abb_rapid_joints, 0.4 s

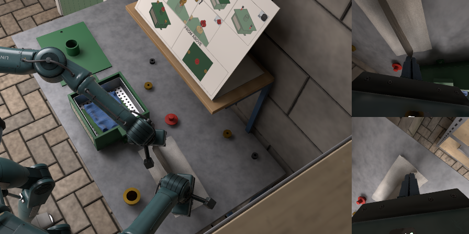R joints 89 53 -109 85 -98 53 72, 566 -321 65, 31 4 -95, -55 -81 -22, 2. L joints 85 -21 -116 42 82 -76 127, 551 -88 62, 31 25 -92, -83 54 -14, 2. Torso joints 404. Base. Camera 293 -636 1173, 28 46 -84, 90 -44 6
T_ROB_R: MoveAbsJ [88.6,52.6,-109.4,84.9,-98.4,52.9,72.5], vmax, fine, tool0;
T_ROB_R: g_MoveTo 1.6;
T_ROB_L: MoveAbsJ [85.5,-21.2,-116.5,41.6,82.3,-75.7,126.6], vmax, fine, tool0;
T_ROB_L: g_MoveTo 2.2;
Set_torso [403.8];
Set_base [0.0,0.0,0.0];

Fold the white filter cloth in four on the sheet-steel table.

T_ROB_R: MoveAbsJ [88.4,53.0,-109.6,85.8,-99.5,52.5,73.4], vmax, fine, tool0;
T_ROB_R: g_MoveTo 0.3;
T_ROB_L: MoveAbsJ [85.5,-20.8,-116.5,42.6,82.1,-75.6,127.4], vmax, fine, tool0;
T_ROB_L: g_MoveTo 5.2;
